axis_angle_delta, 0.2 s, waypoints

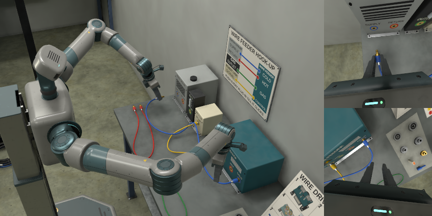R 660 -413 140, 0 0 -100, -67 -75 0, 32. L 655 289 75, 35 2 -94, 6 -100 0, 18. Base. Camera 51 -1278 1364, 29 72 -63, 93 -37 0

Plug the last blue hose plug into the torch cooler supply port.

right position: 0.0 0.0 0.0
left position: 1.8 0.9 -0.8; rotation: 0.05 -0.12 -0.99 3.5; gripper: 0.0
base: 0.0 0.0 0.0
